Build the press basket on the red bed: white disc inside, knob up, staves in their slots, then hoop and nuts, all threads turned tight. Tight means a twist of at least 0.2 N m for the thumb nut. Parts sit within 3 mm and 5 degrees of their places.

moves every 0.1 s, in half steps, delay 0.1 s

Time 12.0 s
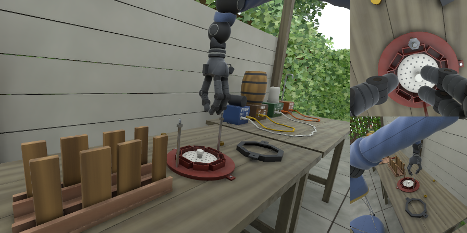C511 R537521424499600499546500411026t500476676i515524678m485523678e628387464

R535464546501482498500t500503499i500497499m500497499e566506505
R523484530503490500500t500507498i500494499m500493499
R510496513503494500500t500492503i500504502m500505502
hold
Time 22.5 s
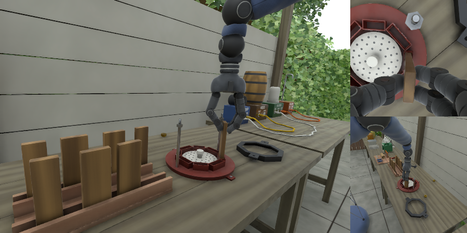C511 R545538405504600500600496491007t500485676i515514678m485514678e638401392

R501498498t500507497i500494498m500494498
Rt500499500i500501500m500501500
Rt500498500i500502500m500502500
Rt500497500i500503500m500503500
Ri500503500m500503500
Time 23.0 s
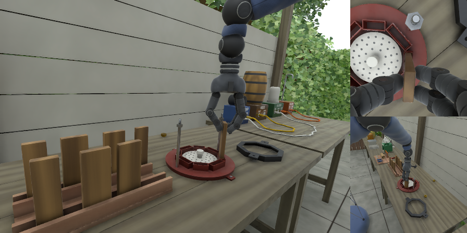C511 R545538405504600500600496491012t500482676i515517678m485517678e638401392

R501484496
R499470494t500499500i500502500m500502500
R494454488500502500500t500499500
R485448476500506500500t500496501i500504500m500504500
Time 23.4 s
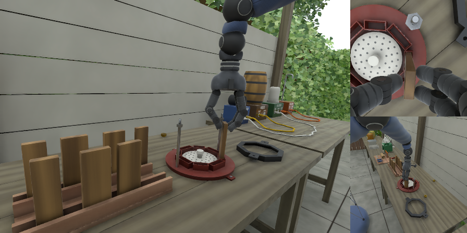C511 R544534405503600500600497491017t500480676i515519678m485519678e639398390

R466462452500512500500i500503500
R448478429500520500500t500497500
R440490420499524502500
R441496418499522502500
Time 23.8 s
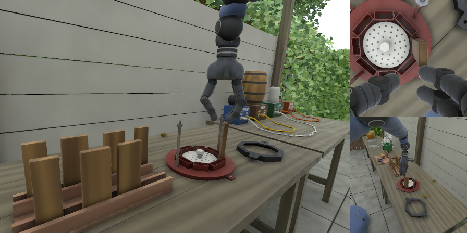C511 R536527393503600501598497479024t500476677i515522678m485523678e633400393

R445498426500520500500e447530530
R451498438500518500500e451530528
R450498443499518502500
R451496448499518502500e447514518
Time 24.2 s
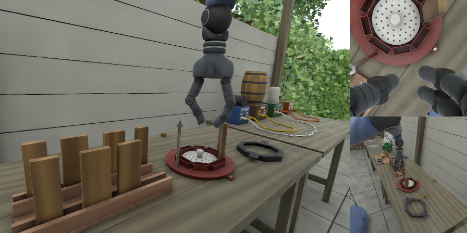C511 R524527379503600501593497464024t500476676i515522678m485523678e619403398

R452496451499516502500e446506512
R448498453499516502500
R440496450500518503500
R434496448500520503500
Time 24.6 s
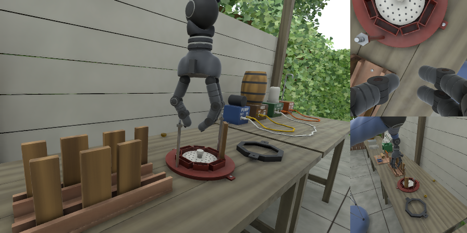C511 R512527368503600501588498452024t500476676i515522678m485523678e602398397

R426496449499522502500
R418496449498522503500
R416498452499522504500
R416498455499522504500
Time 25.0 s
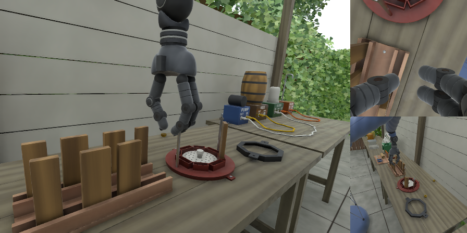C511 R494527357503600501578499438024t500476676i515522678m485523678e579389392

R426496462499520502500
R443498470499516502500
R457500478499510504500
R472504484500508503500
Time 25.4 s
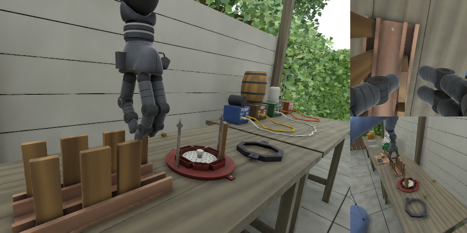C511 R479528349502600501569499428024t500476676i515522678m485523678e564386387

R486502492
hold
R502496497499500502500
hold
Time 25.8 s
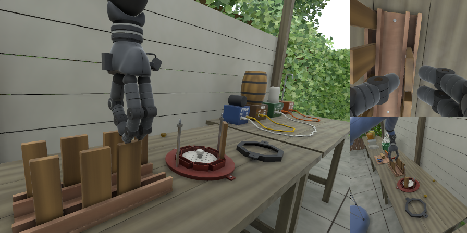C511 R476528348502600501567499426024t500476676i515522678m485523678e562386386

hold
R501514498i500499500m500499500
R500528500499500502500t500504499i500496499m500496499
R503532500t500503500i500496500m500496500
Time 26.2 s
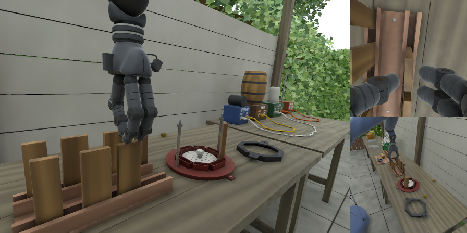C511 R476531348501600500567499426024t500476676i515522678m485523678e560388387

R503526500t500504500i500495500m500495500
R502514497t500503501i500496500m500495500
R501502496t500504501i500495500m500495500
Rt500504500i500495500m500495500
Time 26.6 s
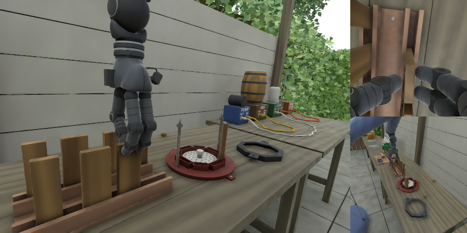C511 R477536348501600499567499426013t500481677i515517678m485517678e559390388

R501492498t500501500i500495500m500495500
R501474498t500509496i500494497m500494497e514500505
R504450498500498500500t500520491i500487494m500487494
R512432497500494500500t500529485i500480490m500480490
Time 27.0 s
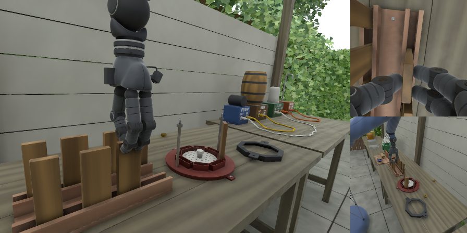C511 R477532348501600499567499426009t500482677i515514678m485514678e562388388

R526428499500490500500
R556452505501476498500t500527486i500479490m500479490
R585482516502462497500
R590498537501456498500e593528530
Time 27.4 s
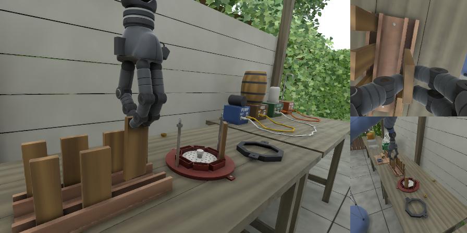C511 R486521349501600500577499436007t500484676i515514678m485514678e578385389

R585500554501454498500e600540533
R576500565502454497500e594540528
R566498572502456497500
R558496579502456497500
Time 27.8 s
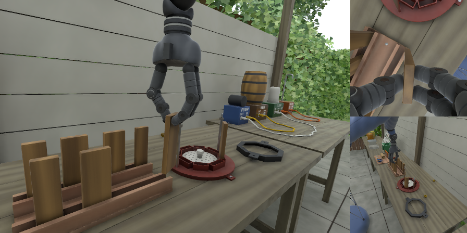C511 R504521362501600500594499467007t500484676i515514678m485514678e600394396

R555498584504456495500e571528508
R552498587504456495500e554490488
R550498590504454495500e550480483
R547494590502454497500e548494489
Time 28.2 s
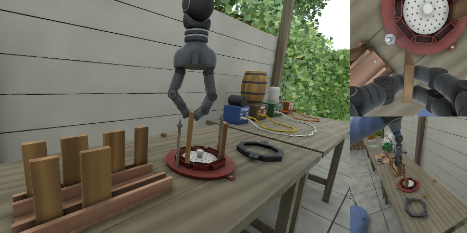C511 R515522382503600501600497501007t500484676i515514678m485514678e615395395

R547498590502456497500e545504494
R549498592502456497500e537500490
R548498589502456497500
R554496585502456497500
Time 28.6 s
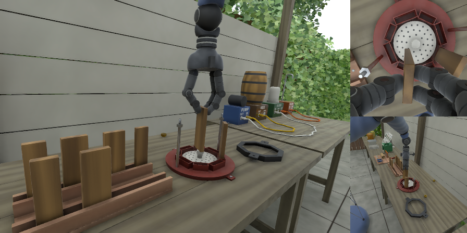C511 R526522402504600502594496535007t500484676i515514678m485514678e625395392

R557496578502458497500
R556502559502464497500
R547510538502472497500
R527520518502484497500
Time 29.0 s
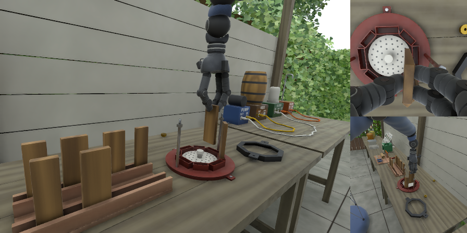C511 R538523417505600503579494561007t500484676i515514678m485514678e631393389

R509524504
R501516498
hold
hold
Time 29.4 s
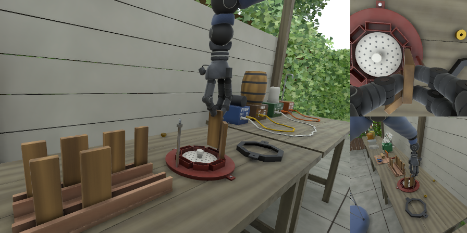C511 R540528419506600504576493564007t500484676i515514678m485514678e631394390

R502494497
hold
hold
R502504497
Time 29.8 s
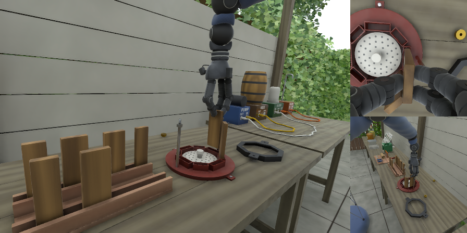C511 R540527419506600504576493564007t500484676i515514678m485514678e631394390

R502512497502502501500
R502514497
R501514496
R501514496
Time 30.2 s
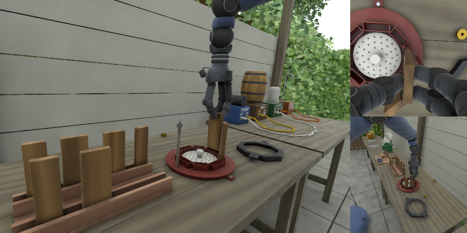C511 R540530419506600504577493563007t500484676i515514678m485514678e631396391

R501514498
R501514498499500502500
R502514497
R502506497
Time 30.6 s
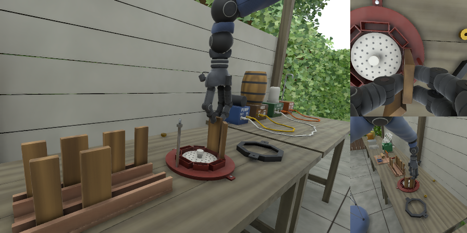C511 R540535419505600504577494564007t500484676i515514678m485514678e631398393

R502500497
hold
hold
R502502497t500514495i500489496m500489496
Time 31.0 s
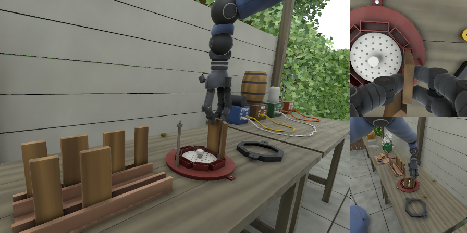C511 R540535419505600504577493564007t500484676i515514678m485514678e630398393

Rt500501500i500499500m500499500
Rt500499500i500502500m500501500
Rt500498499i500503500m500503500
Rt500498499i500504500m500504500
R504500498m500504500
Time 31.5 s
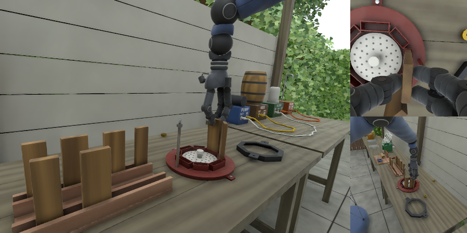C511 R540535419505600504577493564012t500480676i515514677m485514677e630399393

R504488498i500505500m500505500
R502472497500502500500i500505501m500505501
R498454493500506500500i500505501m500504501
R485440486499512502500t500498500i500505500m500504500
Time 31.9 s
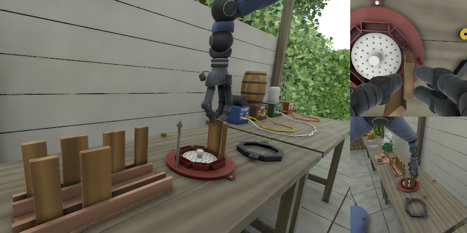C511 R540530419506600504578493562017t500480676i515519678m485519678e631396391

R459442472500526503500t500497500i500504500m500503500
R437452458500542503500
R426462452500552503500
R423466452500554503500t500499500m500501500
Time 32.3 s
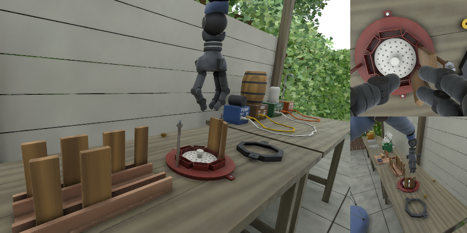C511 R527519411504600504593495537023t500477676i515523678m485522678e625395392

R421472448499554504500
R421478446499554504500
R421488446499556504500
R420498447499556504500
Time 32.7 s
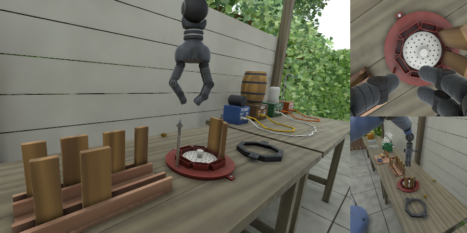C511 R509515400504600503600497495024t500476676i515523678m485523678e610393394

R420508450499556504500
R423514450499556504500
R423522450499556504500
R426526452499552504500
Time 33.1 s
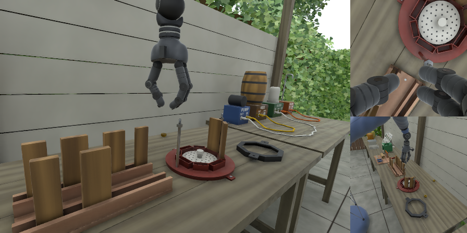C511 R491519389503600502588498453024t500476676i515523678m485523678e591392394

R436524459499546504500
R450520467498538503500
R464518475498526503500
R476516482499518504500
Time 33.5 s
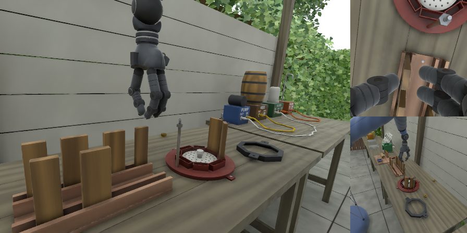C511 R479525381502600500571499430024t500476676i515523678m485523678e577392393

R490508490
hold
hold
R501496498500500500500
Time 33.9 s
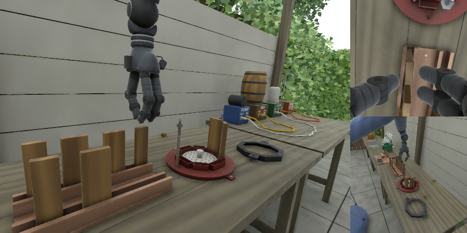C511 R478526380501600500569500427024t500476676i515523678m485523678e576393394

R501500498t500499500i500501500m500501500
R501512498500502500500t500504499i500497499m500497499
R502526497t500501500i500498500m500498500
R502532497500502500500t500507498i500495499m500495499
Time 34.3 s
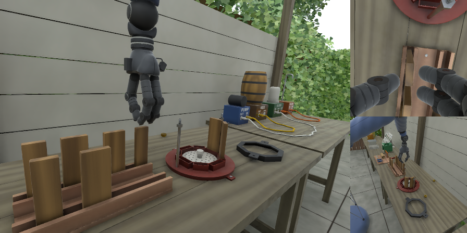C511 R478529380501600500568499427021t500478676i515521677m485521677e575395394

R502530497t500501501i500499501m500499501
R502526497t500502501i500497501m500497501
R502522497t500502502i500497501m500497501
R501510498t500504500i500495500m500495500
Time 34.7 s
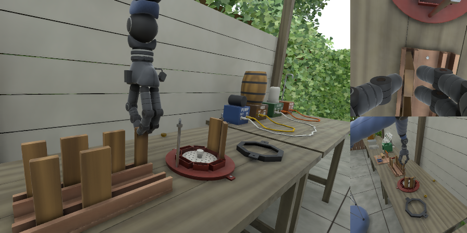C511 R478536380501600500567499426015t500481677i515518678m485518678e572397395

Rt500505500i500495500m500495500
Rt500501500i500495500m500495500
R501494496t500507497i500495498m500495498
R501474496t500518492i500487494m500488494
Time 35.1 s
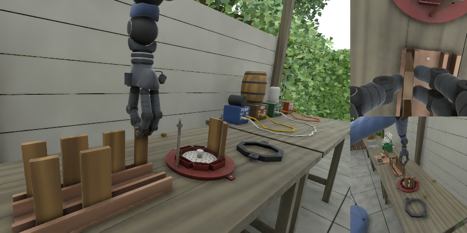C511 R478536380501600500567499426010t500482677i515515679m485515679e572398395

R503450500t500527485i500481490m500481490
R512432507500504500500t500528485i500480490m500480490
R524430518500512500500t500527486i500479491m500479491
R546454542500522500500
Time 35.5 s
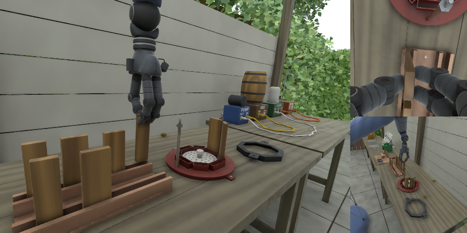C511 R480524382500600500564500423007t500485676i515515678m485514677e580393394

R568484563500532500500e580538527
R577498570498536499500e587552530
R579500572498536499500e584552525
R576500569501536498500e580552520
